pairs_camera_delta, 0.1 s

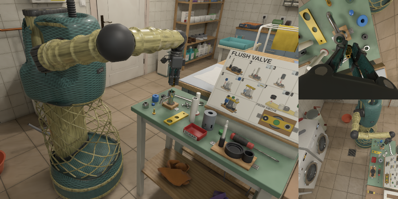R 136 -103 1113, -4 88 48, -8 -48 87, 15. Camera 587, 3 -87 -48

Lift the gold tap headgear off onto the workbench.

position x=+4 y=+4 z=+19 rotation rx=-0.4 ry=+22.3 rz=+12.1 grip=-15
